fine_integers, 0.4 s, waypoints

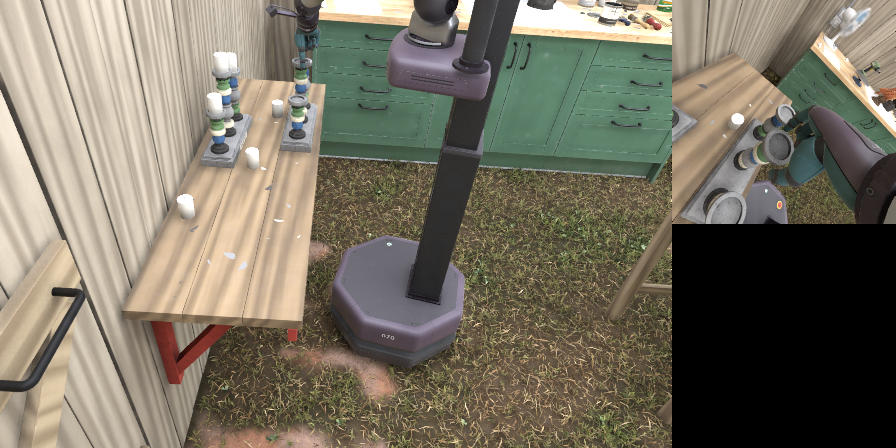R 447 -62 1050, 0 0 -100, 29 -96 0, 45, tips 11 6 124, 15 88 125, 6 44 66, -10 42 58, -22 41 52. Base. Camera -2 1367 1625, 16 -75 -64, -97 -25 6
44732,-6241,104983,31072,4554,39,4483,1107,624,12407,1476,8820,12547,606,4393,6586,-998,4161,5771,-2206,4097,5250,0,0,0

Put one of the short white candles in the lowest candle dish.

44791,-6760,106346,31033,4708,21,4804,1460,414,12405,1500,8987,12541,606,4327,7319,-997,4138,6357,-2082,3936,5845,-4,-4,0
